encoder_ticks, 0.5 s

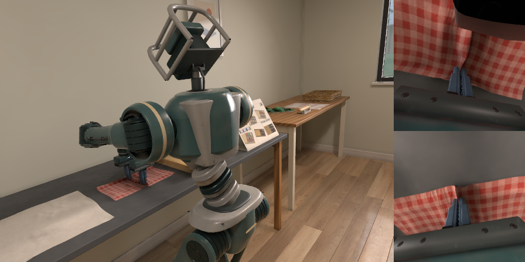R joints 78 13 -99 92 -105 78 -100, 420 12 817, 4 1 -100, -4 100 1, 2. L joints 83 6 -105 60 -86 74 57, 533 20 817, -3 0 -100, -4 100 0, 2. Torso joints 381. Base. Camera -569 630 1336, 68 -69 -25, -73 -68 -8
2933,2192,919,3096,853,2936,907,2,2992,2117,851,2731,1065,2886,2693,2,381,0,0,2048

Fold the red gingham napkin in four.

2962,2199,941,3119,881,2964,912,1,3034,2123,846,2755,1097,2904,2701,1,382,0,0,2048
